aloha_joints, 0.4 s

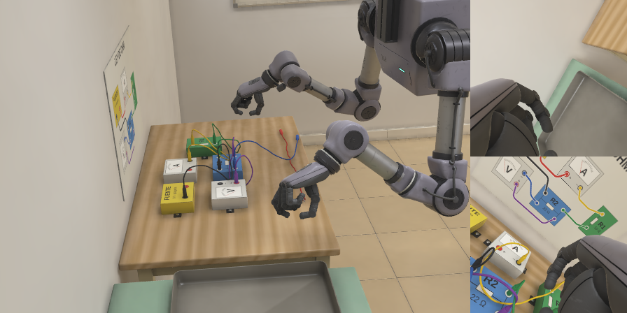R joints -6 18 132 -2 -80 19, 441 -363 192, 18 -14 -97, 96 -18 20, 10, tips 16 28 109, 22 64 110, 5 43 74, -11 40 66, -27 37 60. L joints 0 15 131 1 -83 -15, 463 361 208, 21 38 -90, -96 24 -12, 10, tips 15 -29 108, 22 -64 110, 5 -43 74, -11 -40 66, -27 -38 59. Torso joints 599. Base. Camera 753 1491 918, -13 -90 -42, -98 17 -6
[0.005, 0.257, 2.283, 0.012, -1.450, -0.256, 0.11, 0.015, -0.029, 0.108, 0.022, -0.064, 0.110, 0.005, -0.043, 0.074, -0.011, -0.040, 0.066, -0.027, -0.038, 0.059, -0.110, 0.318, 2.310, -0.030, -1.397, 0.326, 0.11, 0.016, 0.028, 0.109, 0.022, 0.064, 0.110, 0.005, 0.043, 0.074, -0.011, 0.040, 0.066, -0.027, 0.037, 0.060, 0.599, 0.000, 0.000, 0.000]

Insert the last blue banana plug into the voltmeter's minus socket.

[0.005, 0.256, 2.283, 0.010, -1.449, -0.257, 0.11, 0.015, -0.028, 0.108, 0.022, -0.065, 0.109, 0.005, -0.043, 0.074, -0.011, -0.040, 0.066, -0.027, -0.038, 0.060, -0.456, 0.535, 2.314, -0.197, -1.240, 0.619, 0.11, 0.015, 0.028, 0.109, 0.023, 0.064, 0.110, 0.005, 0.043, 0.074, -0.012, 0.040, 0.066, -0.027, 0.038, 0.059, 0.599, 0.000, 0.000, 0.000]
